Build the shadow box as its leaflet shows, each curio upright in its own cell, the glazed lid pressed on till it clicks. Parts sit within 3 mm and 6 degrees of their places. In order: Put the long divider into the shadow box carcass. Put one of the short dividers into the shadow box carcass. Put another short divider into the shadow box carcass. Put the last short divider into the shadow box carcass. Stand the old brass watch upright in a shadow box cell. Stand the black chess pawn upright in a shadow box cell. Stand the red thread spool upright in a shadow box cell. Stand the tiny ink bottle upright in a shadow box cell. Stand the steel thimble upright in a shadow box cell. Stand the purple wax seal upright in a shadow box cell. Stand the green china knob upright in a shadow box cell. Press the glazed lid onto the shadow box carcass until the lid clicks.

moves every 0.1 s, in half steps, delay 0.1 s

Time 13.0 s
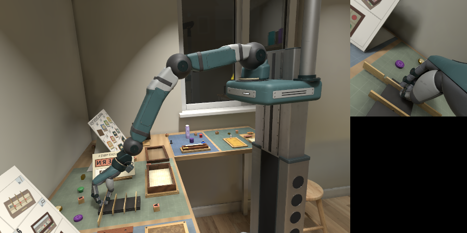C512 R425618429495599484401493486000t515539624i525552626m506553625e503497462

R502472501
R501458498
R505456498
R521458489500498500500
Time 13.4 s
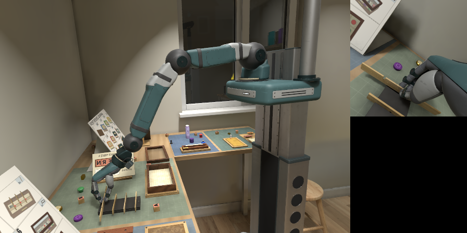C512 R425613429495599484401493486000t515538624i524552625m506553625e503489462

R540460479500494500500
R568466469500490500500
R589472460500488500500
R603480457500486500500
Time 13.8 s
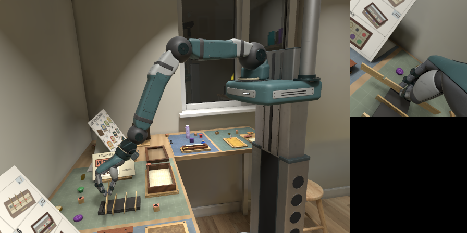C512 R436605425496599483402493481000t515538624i524552625m506553625e505477457

R604486459501484498500
R605492462501484498500
R607494463501484498500
R610496466501484498500
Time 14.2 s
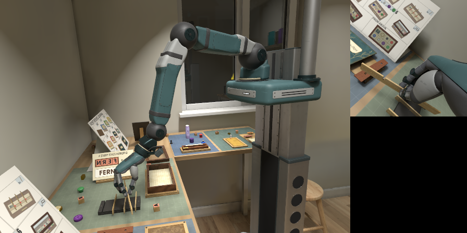C512 R457602417498599483405493471000t515538624i524552625m506553625e511469450

R611496471500484500500
R611498475500484500500
R612500478501482498500
R612502482501482498500
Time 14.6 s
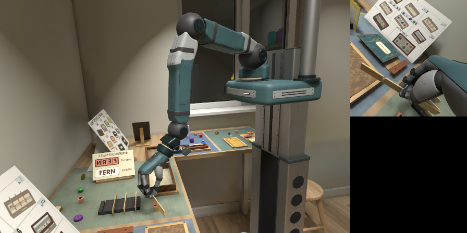C512 R480601412500599483409493460000t515538624i524552625m506553625e517465442

R612504484500482500500
R614504489498482499500
R614506494500482500500
R613506497501480498500
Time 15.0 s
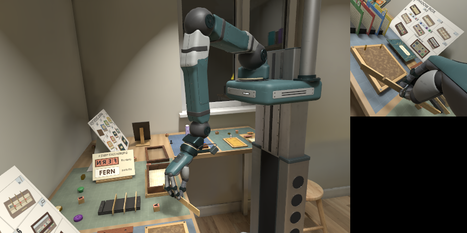C512 R503602409502599483415493448000t515538624i524552625m506553625e524465434

R613506502501478498500
R614506506500478500500
R612506510500478500500
R607504512501478498500
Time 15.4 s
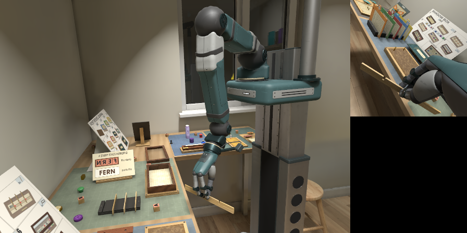C512 R526603410504599484424493436000t515538624i524552625m506553625e532468425

R596500512501480498500
R574500514498484499500
R551498514498488499500i499497499m500498499
R528498507t501505498i499498499m500499499
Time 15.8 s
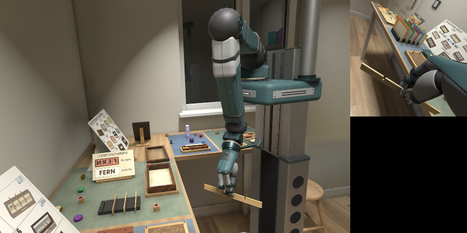C512 R543603413506599485433493426000t515538624i524552625m506553625e540471418

R510500502
hold
hold
B500500499
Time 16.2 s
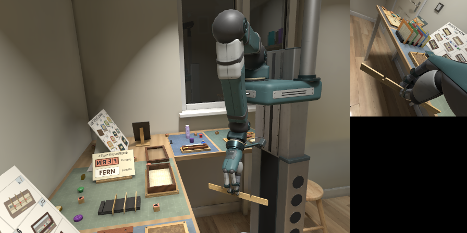C512 R545603414507599485434493425000t515538624i524552625m507554625e541472418

B503500493
B508500481
B513500467
B518499453
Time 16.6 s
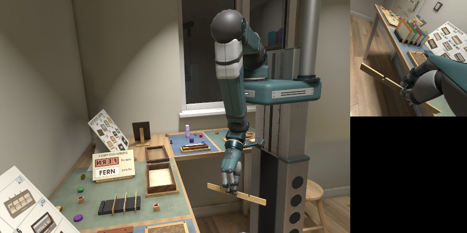C512 R541603415506599484432493427000t515538624i524552625m507554625e534472420

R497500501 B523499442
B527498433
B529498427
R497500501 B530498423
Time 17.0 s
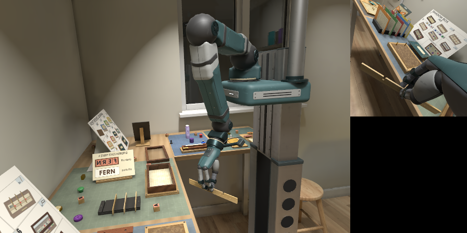C512 R518603424504599484420493440000t515538624i524552625m507554625e511472431

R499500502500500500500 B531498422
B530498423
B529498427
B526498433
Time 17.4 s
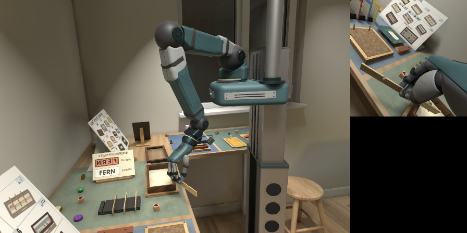C512 R492603442500599483409493460000t515538624i524552625m507554625e487472450

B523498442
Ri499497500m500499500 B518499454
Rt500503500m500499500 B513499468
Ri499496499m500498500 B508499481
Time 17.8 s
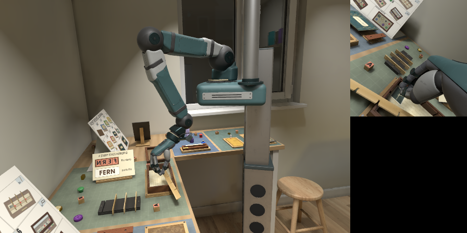C512 R477603458497599483404493475000t516541623i524551626m507552624e475472464

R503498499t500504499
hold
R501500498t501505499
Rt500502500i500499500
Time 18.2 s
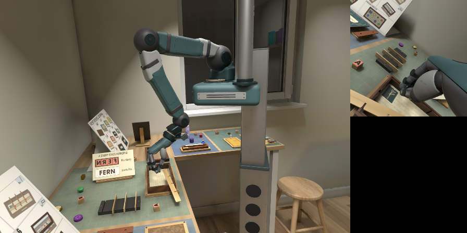C512 R475603460497599483403493477000t515541624i523550625m507552625e474472465

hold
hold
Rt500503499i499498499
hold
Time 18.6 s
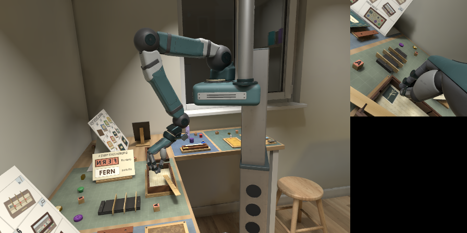C512 R475603460497599483403493477000t515541624i524550626m507552625e474472465

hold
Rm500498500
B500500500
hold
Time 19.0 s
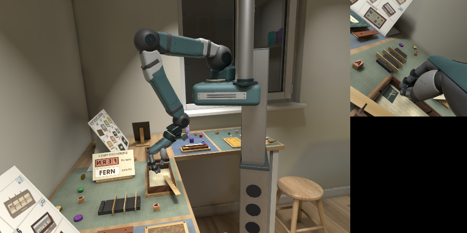C512 R475603460497599483403493477000t515542624i523551626m507551625e474472465

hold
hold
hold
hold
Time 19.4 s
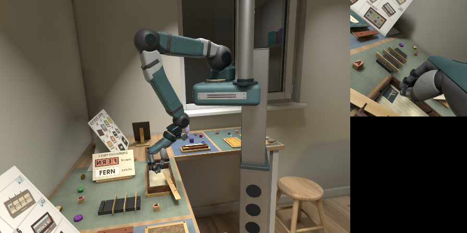C512 R475603460497599483403493477000t515541624i523550626m507551625e474472465

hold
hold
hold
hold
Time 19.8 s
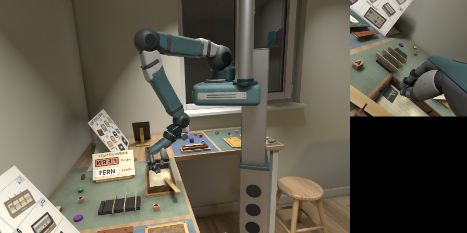C512 R475603460497599483403493477000t515541624i523550626m507551625e474472465

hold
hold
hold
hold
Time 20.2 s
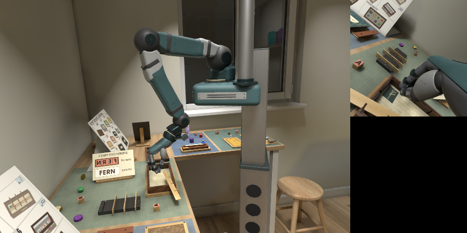C512 R475603460497599483403493477000t515541624i523550626m507551625e474472465

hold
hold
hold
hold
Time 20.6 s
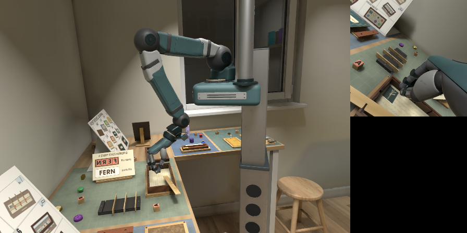C512 R475603460497599483403493477000t515541624i523550626m507551625e474472465

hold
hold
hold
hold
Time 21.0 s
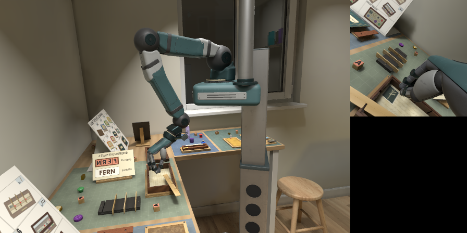C512 R475603460497599483403493477000t515541624i523550626m507551625e474472465

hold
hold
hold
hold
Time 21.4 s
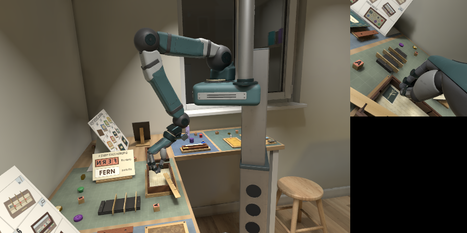C512 R475603460497599483403493477000t515541624i523550626m507551625e474472465

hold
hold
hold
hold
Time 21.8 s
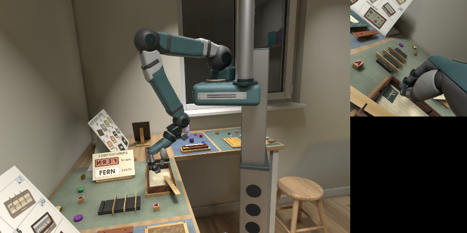C512 R475603460497599483403493477000t515541624i523550626m507551625e474472465

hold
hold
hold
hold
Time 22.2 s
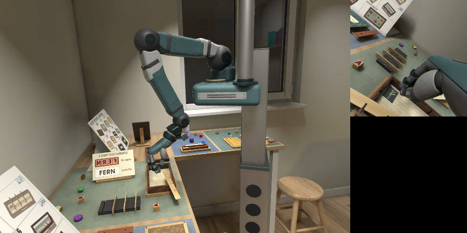C512 R475603460497599483403493477000t515541624i523550626m507551625e474472465

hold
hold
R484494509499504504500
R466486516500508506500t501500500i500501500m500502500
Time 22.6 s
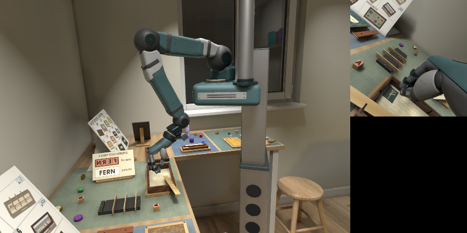C512 R475603460497599483403493477000t515541624i523550626m507551625e473471466

R445478530500512511500t500493500i501508500m500508500
R432472542500514515500t500488500i501513501m500513500
R424468550500516517500i500512500
R422468555500518517500i500508500
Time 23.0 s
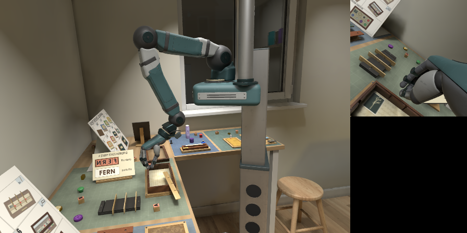C512 R463598466487598484402485485011t515534624i524559626m507560625e471467476

R421470557500518515500
R423472560502516516500
R424472562502516516500
R424474567503516514500
